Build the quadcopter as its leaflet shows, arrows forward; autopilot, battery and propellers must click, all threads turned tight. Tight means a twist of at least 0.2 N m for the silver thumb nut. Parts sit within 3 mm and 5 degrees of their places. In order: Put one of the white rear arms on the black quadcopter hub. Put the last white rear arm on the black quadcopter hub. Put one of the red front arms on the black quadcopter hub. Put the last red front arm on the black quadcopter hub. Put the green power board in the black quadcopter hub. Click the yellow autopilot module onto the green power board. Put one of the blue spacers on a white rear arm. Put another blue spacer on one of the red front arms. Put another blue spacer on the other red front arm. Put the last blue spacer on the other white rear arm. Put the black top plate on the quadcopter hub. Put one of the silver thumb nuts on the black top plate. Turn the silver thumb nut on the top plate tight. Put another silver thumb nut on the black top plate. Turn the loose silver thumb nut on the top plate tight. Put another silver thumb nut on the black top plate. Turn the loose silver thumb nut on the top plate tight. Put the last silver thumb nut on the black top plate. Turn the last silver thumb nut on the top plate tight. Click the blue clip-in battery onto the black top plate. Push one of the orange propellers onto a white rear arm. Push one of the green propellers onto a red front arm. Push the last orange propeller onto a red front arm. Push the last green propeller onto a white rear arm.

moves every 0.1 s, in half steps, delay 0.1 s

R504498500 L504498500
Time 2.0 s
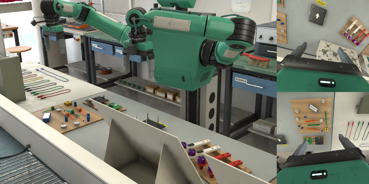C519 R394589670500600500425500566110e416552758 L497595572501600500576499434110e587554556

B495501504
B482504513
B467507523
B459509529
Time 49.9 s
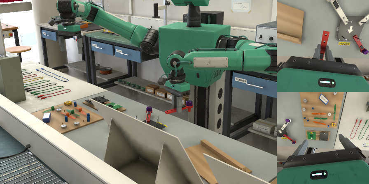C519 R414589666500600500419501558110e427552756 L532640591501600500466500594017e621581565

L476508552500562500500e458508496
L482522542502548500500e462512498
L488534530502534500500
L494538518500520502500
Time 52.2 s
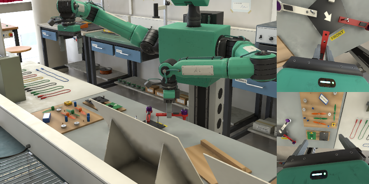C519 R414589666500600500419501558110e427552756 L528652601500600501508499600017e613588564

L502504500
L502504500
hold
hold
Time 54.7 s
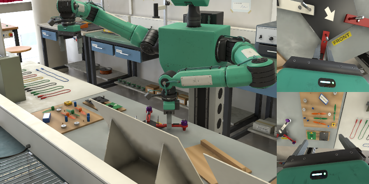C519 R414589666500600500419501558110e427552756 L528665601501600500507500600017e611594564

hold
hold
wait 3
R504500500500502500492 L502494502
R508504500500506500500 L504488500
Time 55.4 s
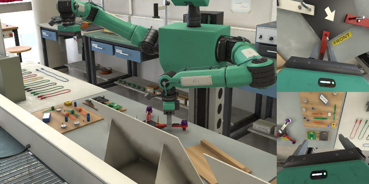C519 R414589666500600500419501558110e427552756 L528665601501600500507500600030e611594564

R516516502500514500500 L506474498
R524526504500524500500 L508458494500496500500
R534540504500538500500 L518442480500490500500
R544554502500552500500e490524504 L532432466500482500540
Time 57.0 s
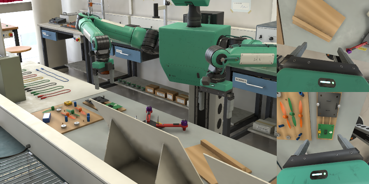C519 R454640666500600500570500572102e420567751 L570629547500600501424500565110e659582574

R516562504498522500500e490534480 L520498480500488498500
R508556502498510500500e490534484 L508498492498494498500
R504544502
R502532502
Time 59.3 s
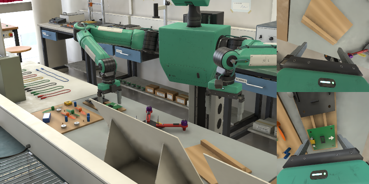C519 R456664666500600500577500564102e417580746 L573629544501600500420501561110e660582574

R500502502
R502500502500500500460
R502498502500500500460
R500498502500500500460
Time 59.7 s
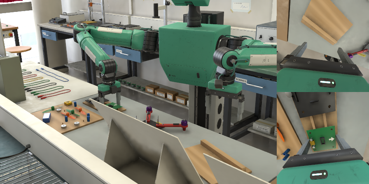C519 R456664666499600500577501564087e417580745 L573629544501600500420501561110e660582574

R500498502500500500490
R502498502500500500490
R502494502500500500490
R502488500
R502472498
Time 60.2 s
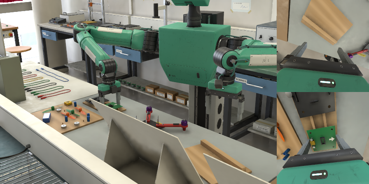C519 R456663666500600500577500564087e417580746 L573629544501600500420501561110e660582574

R506454494
R516438482
R528432464
R543436442e507454422
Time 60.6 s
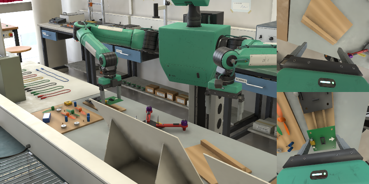C519 R461649660500600500577501564087e417575742 L573629544501600500420501561110e660582574

R555446424e513450398
R565462411e521458380
R571480403e529472370
R575492401e537482368
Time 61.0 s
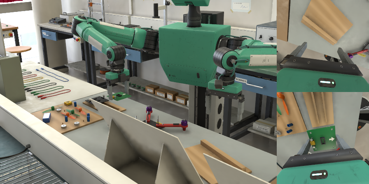C519 R475642639500600500577500564087e422566716 L573629544501600500420501561110e660582574

R575498401e545488372
R573498401
R571498401 L500498504
R567500407
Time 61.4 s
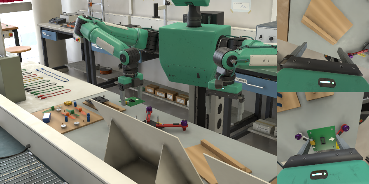C519 R492642617500600500577500564087e433564689 L573629544501600500420501561110e660582574

R561502415
R547506434e549508430
R534514454
R518524474
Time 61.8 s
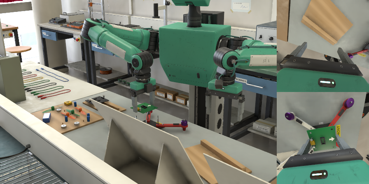C519 R501644604500600500577500564087e443565674 L573629544501600500420501561110e660582574

R506530490
R500524498
R500514502
hold
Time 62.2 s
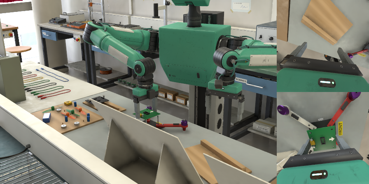C519 R502649603500600500577500564087e444569671 L573629544501600500420501561110e660582574

hold
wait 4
R498498504
hold
hold
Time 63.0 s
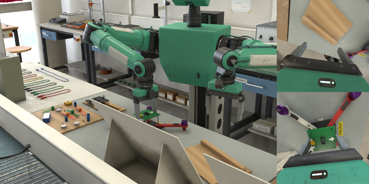C519 R502649603500600500577500564087e444569671 L573629544501600500420501561110e660582574

R500498502
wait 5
R500500504500498500500
R502504506
R502504504
R502504502
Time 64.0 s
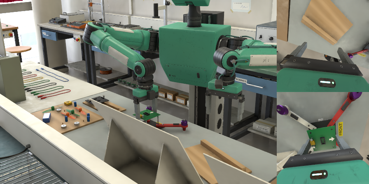C519 R502650603500600500576500565087e444569671 L573629544501600500420501561110e660582574

R500504502
R500506504
R498504504
R498504504
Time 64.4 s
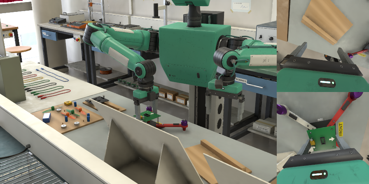C519 R502652603500600500576500565087e444570671 L573629544501600500420501561110e660582574

hold
hold
R500498502
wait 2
R500500504
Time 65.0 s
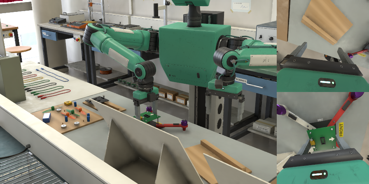C519 R502652603500600500576500565087e444570671 L573629544501600500420501561110e660582574

R500504504
R500510502
R500518502
R500526504
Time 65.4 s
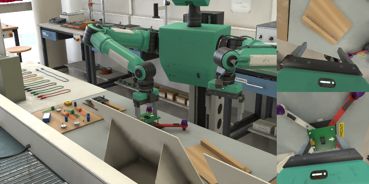C519 R502655603500600500576500565087e444572670 L573629544501600500420501561110e660582574

R498528504
R500524502498500500500
R500520502
R500514504
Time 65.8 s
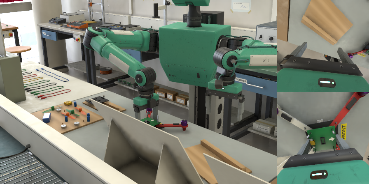C519 R502661603500600499576501564087e444575669 L573629544501600500420501561110e660582574

hold
R498500502
hold
hold
R500500502500500500513
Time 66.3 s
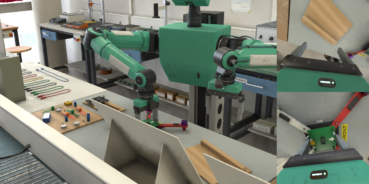C519 R502661603500600499576501564087e444575669 L573629544501600500420501561110e660582574

hold
hold
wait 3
R500494504
R498488504
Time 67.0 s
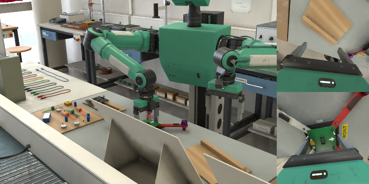C519 R502662603500600499576501564100e444575669 L573629544501600500420501561110e660582574

R498474504
R496460506500498500500
R488446512500494500500
R476436520500490500500e484466530
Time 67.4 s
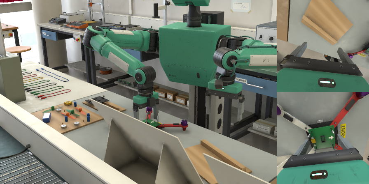C519 R501655604500600499576501565100e443571672 L573629544501600500420501561110e660582574

R456440534500482500500e470468548
R440452549500474500460e459482562
R425468561500468500460e447496578
R413484569500462500460e443504590
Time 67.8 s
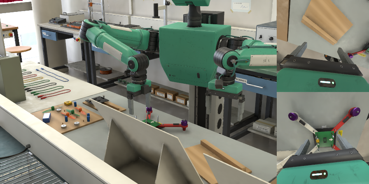C519 R491644612500600499564501577076e434566686 L573629544501600500420501561110e660582574

R407494573500460500481e445510598
R407496575502460500500e451516600
R407498575502458500500e457520602
R407500575500458500500e463520606
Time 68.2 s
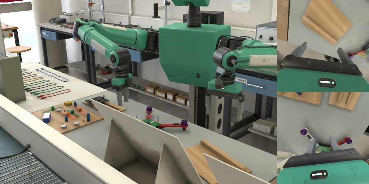C519 R471642628500600499538501592046e423569709 L573629544501600500420501561110e660582575

R407500575500460500500
R407498575502460502500
R407498575502458502500
R407498573500458500500e493520598
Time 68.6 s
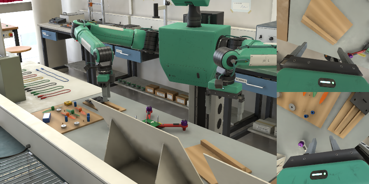C519 R450642644500600499508501600046e417575734 L573629544501600500420501561110e660582574

R407498575500458500500
R407498575500458502500
R405500573500460502500
R405500573502460502500
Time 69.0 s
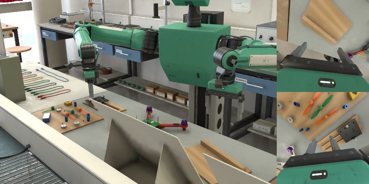C519 R427642662500600499473501596046e418581755 L573629544501600500420501561110e660582574

R409500573502458502500e513522566
R411500571500460502500e515518560
R417508565500464502500e514518552
R428520557500468500500e510520534
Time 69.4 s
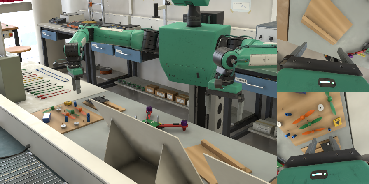C519 R407644678500600499446501584046e422585770 L573629544501600500420501561110e660582574

R446532542502476500500e506516520
R464542528502484502500e502510508
R482542516500490502500e502508506
R494534508
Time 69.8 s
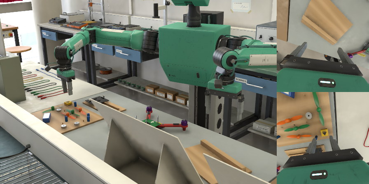C519 R398651685500600500435500576046e423588774 L573629544501600500420501561110e660582574

R498520504
R500510500
hold
hold
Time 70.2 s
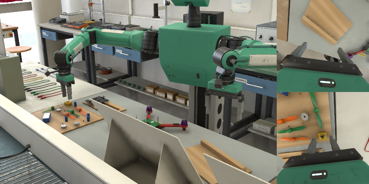C519 R398656685500600500434500575046e423589774 L573629544501600500420501561110e660583574

hold
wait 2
R504498500
hold
R504498500
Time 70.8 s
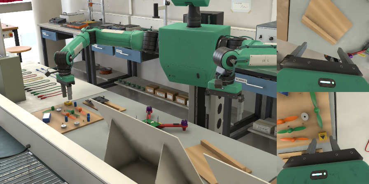C519 R398656685500600500434500575046e423589774 L573629544501600500420501561110e660583574

hold
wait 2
R502500502
R502510502
R502520502
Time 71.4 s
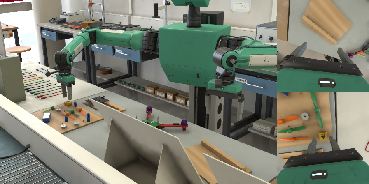C519 R398656685500600500434500575046e423589774 L573629544501600500420501561110e660583574

R500526502
R500528502
R502520502
R502510502
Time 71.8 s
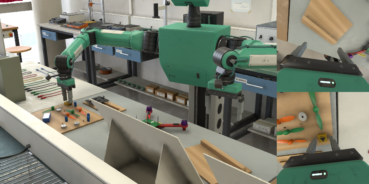C519 R398662685500600500434500575046e422590773 L573629544501600500420501561110e660583574

hold
R502500502500500500460
R502498500500500500460
R502498500500500500460
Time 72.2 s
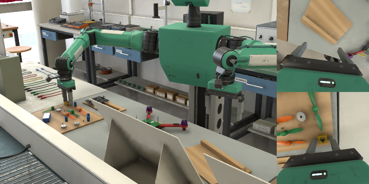C519 R398663685500600500434500575031e422590773 L573629544501600500420501561110e660583574

R502498502500500502490
R502498502500500502490
R502494502500500500490
R502488500
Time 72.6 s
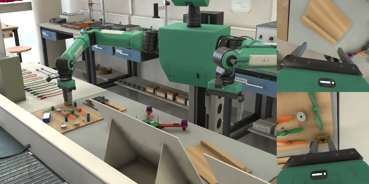C519 R398663685499600500434499575031e422590773 L573629544501600500420501561110e660583574

R502474500
R506460498
R518444488
R530436478
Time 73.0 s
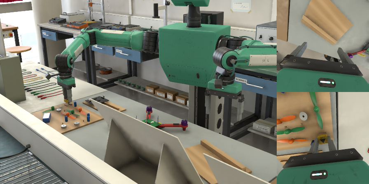C519 R399657684500600500435500576031e423589774 L573629544501600500420501561110e660583574

R548434464
R566438453e488472458
R581452441e486464446
R589466433e485464434
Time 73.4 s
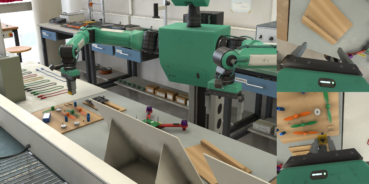C519 R410643675499600500434500576031e420584766 L573629544501600500420501561110e660582574

R593482431
R593492429
R595498429
R595500431498502498500e495474402
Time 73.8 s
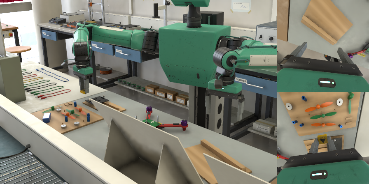C519 R433640657499600500434499575031e418578748 L573629544501600500420501561110e660583574

R595498429e499474400
R593498429e505476396
R593500431e511480394
R593498431e519480390
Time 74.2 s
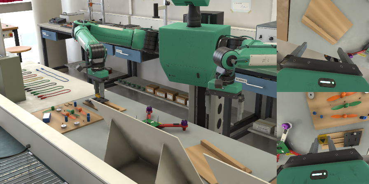C519 R451640643499600500435500576031e419572726 L573629544501600500420501561110e660582574

R593498429
R593498429
R593500431
R593498431e545490394
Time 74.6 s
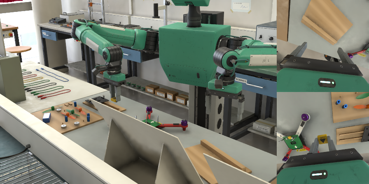C519 R474640625500600500435500576031e425570702 L573629544501600500420501561110e660582574

R593498431e553490396
R589502433e557496402
R581512441
R570522449
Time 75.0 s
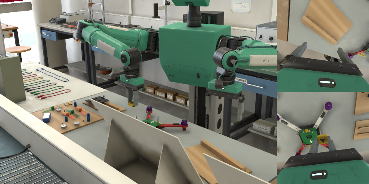C519 R492641611500600500435500576031e437568681 L573629544501600500420501561110e660582574

R550534464
R534542476
R518540488
R508534496500502500500
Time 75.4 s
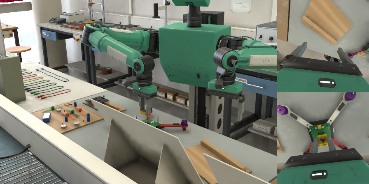C519 R502649603500600500435500576031e443573671 L573629544501600500420501561110e660582574

R502522502
R500512504
hold
hold
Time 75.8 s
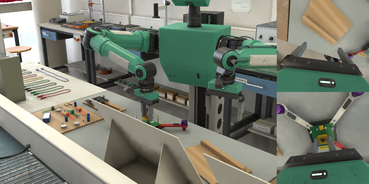C519 R503654603500600500436500577031e443575670 L573629544501600500420501561110e660582574

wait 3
R498498504
R496498504
hold
hold
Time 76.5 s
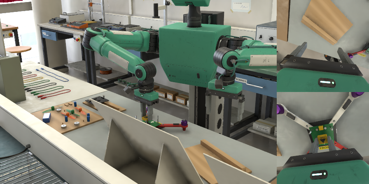C519 R502653603500600500436500577031e443575671 L573629544501600500420501561110e660582574

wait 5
R500500504
R500504504
R500508502
R502510502
R502510502
